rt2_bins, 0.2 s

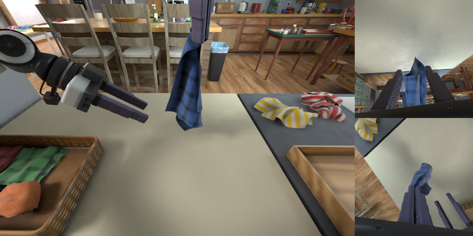R 462 -44 1123, 29 -8 -95, -70 66 -27, 2. L 471 98 933, 15 -76 -63, 98 20 -1, 52. Base. Head 0 40. Camera 155 0 1172, 77 0 -64, 0 -100 0

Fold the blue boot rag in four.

0 128 128 128 128 126 118 254 128 126 128 131 128 133 151 128 128 128 128 128
